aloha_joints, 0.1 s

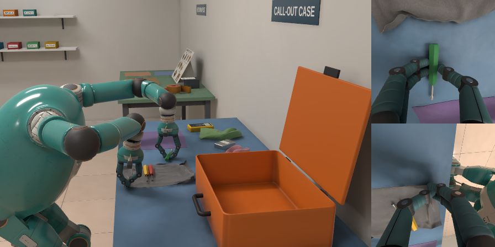R joints 84 96 -50 139 -72 77 66, 329 -223 824, -14 20 -97, -99 0 14, 0, tips 0 -3 145, 12 -4 144, -12 4 147. L joints 116 48 -76 99 -87 88 -120, 504 47 819, 0 0 -100, -96 29 0, 14, tips 0 16 145, 12 -15 146, -12 -15 147. Torso joints 343. Base. Camera 346 -1591 1419, 13 95 -27, 99 -14 -1
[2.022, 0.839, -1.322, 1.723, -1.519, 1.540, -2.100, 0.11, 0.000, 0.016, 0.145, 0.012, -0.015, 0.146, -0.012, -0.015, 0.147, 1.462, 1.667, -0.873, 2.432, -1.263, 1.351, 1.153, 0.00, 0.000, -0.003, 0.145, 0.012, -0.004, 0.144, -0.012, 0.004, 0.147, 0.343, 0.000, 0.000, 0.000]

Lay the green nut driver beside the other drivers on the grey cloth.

[2.032, 0.842, -1.314, 1.722, -1.508, 1.551, -2.100, 0.00, 0.000, 0.004, 0.140, 0.012, -0.006, 0.143, -0.012, -0.004, 0.143, 1.462, 1.667, -0.873, 2.432, -1.262, 1.351, 1.152, 0.00, 0.000, 0.021, 0.130, 0.012, -0.017, 0.136, -0.012, -0.018, 0.135, 0.343, 0.000, 0.000, 0.000]
